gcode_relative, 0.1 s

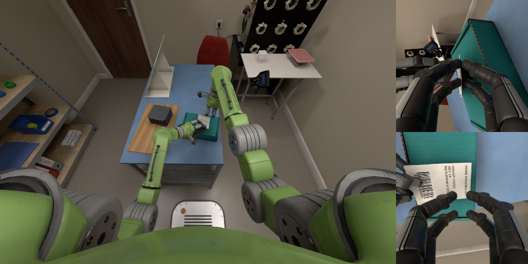R 619 -70 971, 2 11 -99, 98 -19 0, 14, tips 18 -15 147, 18 15 147, -18 15 146, -18 -15 147. L 533 -20 949, 53 -71 -47, -28 37 -88, 0, tips 18 6 146, 18 -7 146, -18 -7 146, -18 7 146. Base. Head 0 57. Camera 104 1 1570, 54 0 -84, 0 -100 0

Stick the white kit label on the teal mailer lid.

T1 G91 G1 X0.0 Y6.6 Z-10.8 A-1.5 B0.1 C0.0 S13.6
T2 G91 G1 X-1.0 Y0.4 Z-2.4 A0.0 B0.0 C0.0 S0.1
